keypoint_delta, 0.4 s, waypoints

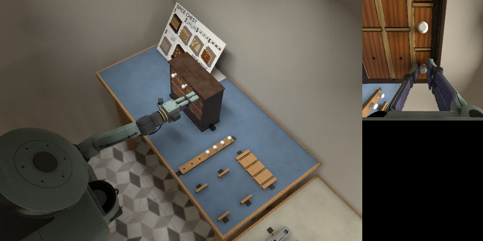R 52 1124 916, 82 0 58, 0 -100 -1, 20. Base. Camera 1339, 0 82 58, 100 0 0

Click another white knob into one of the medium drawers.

R488500491500507500500492500 B500500500
